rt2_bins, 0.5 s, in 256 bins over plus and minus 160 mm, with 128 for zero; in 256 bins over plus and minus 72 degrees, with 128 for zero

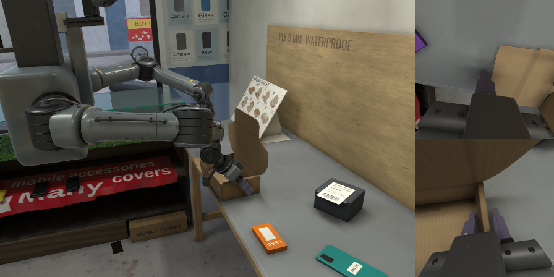R 605 -121 29, 61 -8 -79, 7 -98 16, 32. L 562 266 25, 0 -1 -100, 6 -100 1, 0. Base. Camera 207 -1049 637, 25 89 -37, 96 -28 -3

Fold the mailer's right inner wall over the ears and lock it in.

0 127 138 139 128 127 130 125 128 128 128 128 128 128 255 128 128 128
